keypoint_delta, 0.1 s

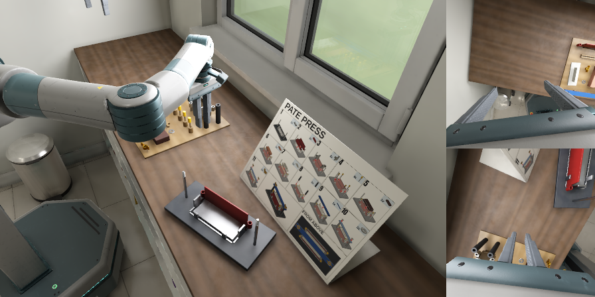R -67 659 847, 0 100 0, -73 0 -68, 24. L -558 503 1463, 0 100 0, 76 0 -65, 128. Base. Camera 795, 0 68 73, 100 0 0

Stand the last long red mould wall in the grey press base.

R478499584500500500498500503 L500500500500499499500500499
